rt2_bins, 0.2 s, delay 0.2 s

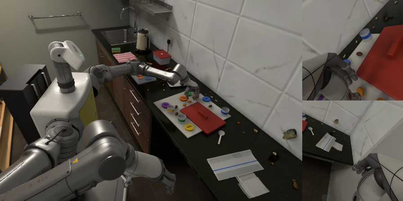R 402 -380 316, 0 0 -100, 100 0 0, 104, tips 9 -10 133, 25 112 135, 6 113 135, -11 113 131. L 706 400 54, 0 0 -100, -100 -9 0, 28, tips 15 -29 134, 26 -73 136, 7 -72 135, -11 -44 71. Base. Camera 389 -676 855, 3 79 -61, 100 0 4

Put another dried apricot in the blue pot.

0 128 128 128 128 128 128 0 128 128 128 128 128 128 128 128 128 128 128 128 128 128 123 128 128 128 199 128 125 128 128 132 128 128 131 127 128 128 128 128 128 128
